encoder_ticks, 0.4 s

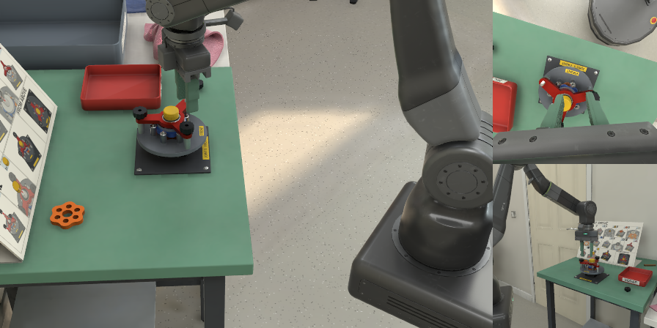R joints -14 32 86 0 62 138, 541 56 969, 0 -1 -100, -84 55 0, 34. Torso joints 432. Base. Camera -81 912 1705, 38 -66 -64, -85 -52 3
1883,2409,3027,2044,2757,3617,34,432,0,0,2048

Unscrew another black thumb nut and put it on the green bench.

1838,2412,3072,2049,2707,3925,34,432,0,0,2048
